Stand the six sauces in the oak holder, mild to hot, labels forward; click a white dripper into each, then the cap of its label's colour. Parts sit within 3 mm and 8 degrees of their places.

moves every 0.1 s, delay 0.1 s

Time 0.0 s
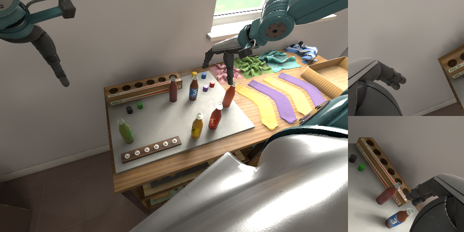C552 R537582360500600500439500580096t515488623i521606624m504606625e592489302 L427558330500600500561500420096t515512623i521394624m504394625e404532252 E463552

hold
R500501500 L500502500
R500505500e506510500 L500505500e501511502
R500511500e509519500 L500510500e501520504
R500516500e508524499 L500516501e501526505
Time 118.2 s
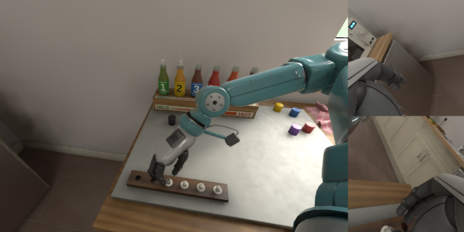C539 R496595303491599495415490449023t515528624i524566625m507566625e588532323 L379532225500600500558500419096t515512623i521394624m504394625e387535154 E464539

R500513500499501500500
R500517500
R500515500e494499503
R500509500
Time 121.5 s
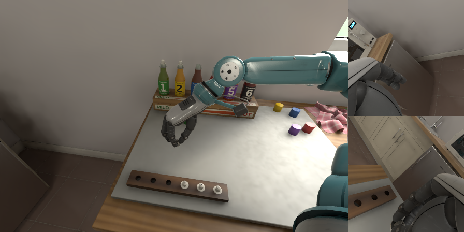C539 R503582325489599497404489476004t515536624i524554626m506555625e599533316 L379532225500600500558500419096t515512623i521394624m504394625e387535154 E464539

R514475547500518499500
R514475547501518499500m499494498
R514475547501518500500
R514475548501519500500
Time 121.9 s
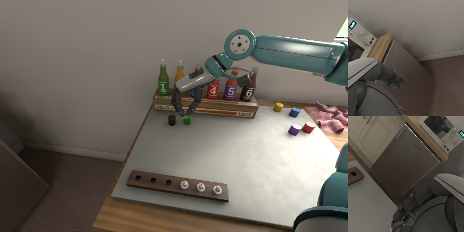C539 R508571345489599499401489501004t515536624i524554625m507555626e601532315 L379532225500600500558500419096t515512623i521394624m504394625e387535154 E464539

R514475548500519500500
R514476548500518499500
R514477548501518499500
R514477548501518500500e486486507
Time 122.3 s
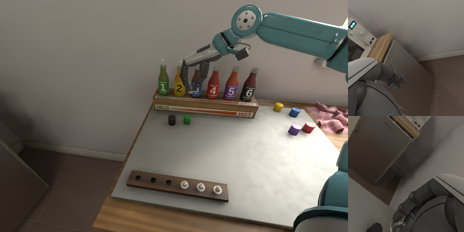C539 R514561365490599502404489528003t515536624i524554625m506555626e598527316 L379532225500600500558500419096t515512623i521394624m504394625e387535154 E464539

R515477549501517500500e483486508
R515479549500516500500e479487510
R513483546501515500500
R511487541501513499500
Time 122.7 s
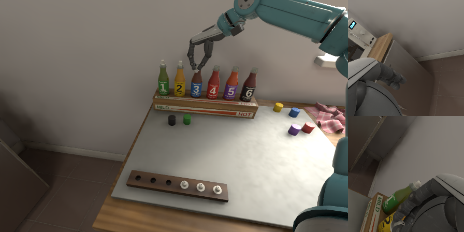C539 R521551386490599504414489550003t515536624i524554625m506555626e591521319 L379533225500600500558500419096t515512623i521394624m504394625e387535154 E464539

R508495529501510499500
R504502517501507500500
R502504508
R501502502
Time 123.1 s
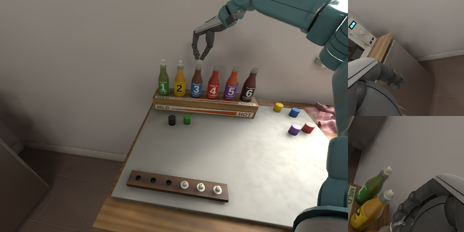C539 R524548398491599506423489563003t515536624i524554625m506555626e584518322 L379533225500600500558500419096t515512623i521394624m504394625e387535154 E464539

hold
hold
hold
R499504500
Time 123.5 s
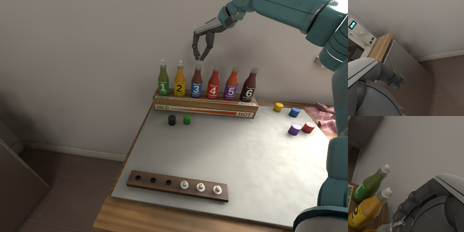C539 R524549399491599507423489563003t515536624i524554625m506555626e584518322 L379532225500600500558500419096t515512623i521394624m504394625e387535154 E464539

R499507500
R499509500
R500508500
R500507500
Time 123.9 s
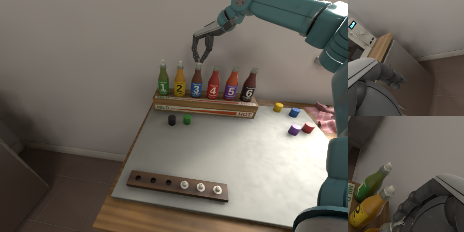C539 R524552399491599507423489563003t515536624i524554625m506555626e584519322 L379532225500600500558500419096t515512623i521394624m504394625e387535154 E464539

R500507500
R500505500
hold
hold
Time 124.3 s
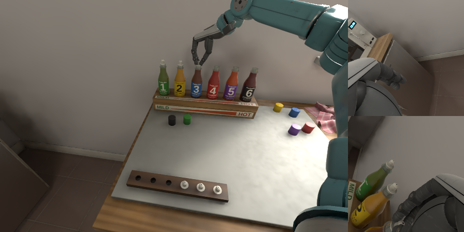C539 R524554399491599507423489563003t515536624i524554625m506555626e585520322 L379533225500600500558500419096t515512623i521394624m504394625e387535154 E464539

R500505500
R500508500
R501512500
R501517500
R501519500
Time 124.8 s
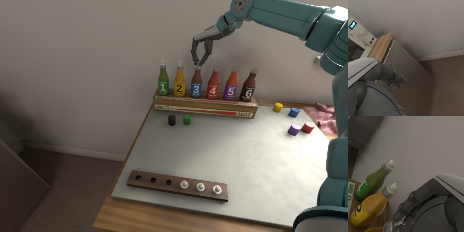C539 R524554399490599508423487563003t515536624i524554625m506555625e585521323 L378533225500600500558500419096t515512623i521394624m504394625e387535154 E464539

R501521501
hold
R501519501
R501514501
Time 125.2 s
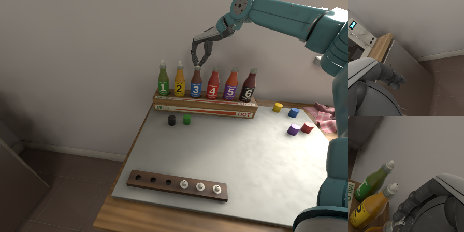C539 R524554400490599509424486563003t515537624i524554625m506555625e586521323 L378533225500600500558500419096t515512623i521394624m504394625e386535155 E464539

R502508501
R501502501
R501497501
R501495500
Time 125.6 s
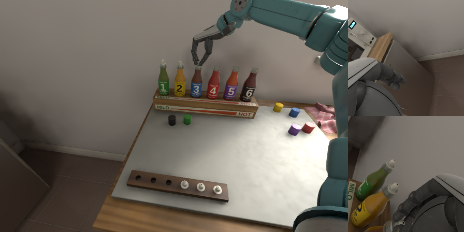C539 R524554399491599507423489563003t515537624i524554625m506555626e585520322 L379533225500600500558500419096t515512623i521394624m504394625e387535154 E464539

R500495500
hold
R499497500
hold
